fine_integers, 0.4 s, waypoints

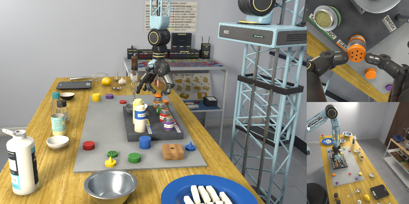R 480 -170 1014, 0 0 -100, 42 -91 0, 30, tips 0 -30 158, 30 105 171, 0 23 161, -30 108 170. Base. Camera 1219 1116 1455, -46 -83 -31, -88 48 2
48038,-16981,101385,-30655,-6691,26,3019,0,-3025,15819,3034,10496,17074,0,2324,16071,-3034,10766,17041,0,0,0

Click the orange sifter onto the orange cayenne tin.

48038,-16981,100785,-30656,-6692,25,1577,0,-2633,15621,3034,10506,17064,0,1821,15861,-3034,11332,16604,48,0,4
